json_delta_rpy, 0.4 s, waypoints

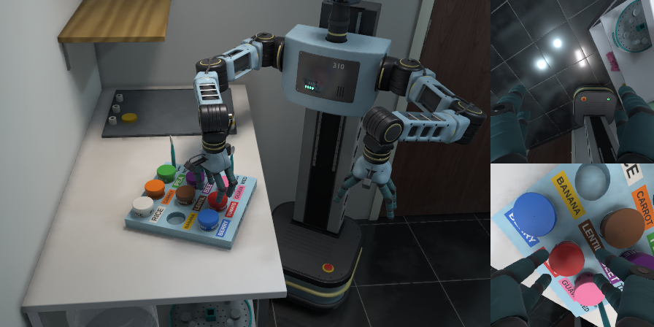R 611 -144 908, 1 0 -100, -36 -93 0, 57, tips 19 -37 131, 19 37 131, -19 36 131, -19 -37 131. L 532 238 948, 0 0 -100, 0 -100 0, 112, tips 19 66 131, 19 -66 131, -19 -66 131, -19 66 131. Base. Camera 1452 313 1676, -75 -33 -58, -42 91 2

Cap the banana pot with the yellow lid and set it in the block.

{"right": {"position": {"x": -0.7, "y": -166.2, "z": 12.7}, "rotation": {"roll": 0.3, "pitch": 0.4, "yaw": -0.9}, "thumb": {"thumb_x": 0.0, "thumb_y": 0.1, "thumb_z": 0.0}, "index": {"index_x": 0.0, "index_y": -0.4, "index_z": 0.0}, "middle": {"middle_x": 0.0, "middle_y": -0.2, "middle_z": 0.0}, "ring": {"ring_x": 0.0, "ring_y": 0.1, "ring_z": 0.1}}, "left": {"position": {"x": 0.0, "y": -0.7, "z": 0.2}, "rotation": {"roll": 0.1, "pitch": 0.0, "yaw": 0.0}}, "base": {"forward": 0.1, "left": 0.1, "turn_left": 0.0}}
